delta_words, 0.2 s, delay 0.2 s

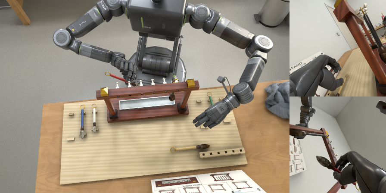R -90 904 482, -2 -12 -99, 57 -82 9, 7, tips 15 38 123, 22 60 124, 3 60 122, -10 40 66, -22 39 60. L 224 952 304, -53 81 -25, 62 58 54, 23, tips 15 -28 124, 23 -66 125, 6 -66 125, -10 -40 66, -22 -39 60. Base. Camera 1090, -1 91 41, 100 2 0

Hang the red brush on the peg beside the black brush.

R right 86 up 1 tipnear 1 tipleft 29 close 7t501511496i500494498m500495498r500500499l500500500 L right 0 close 1t500499500r501500500l501500500 B500500500
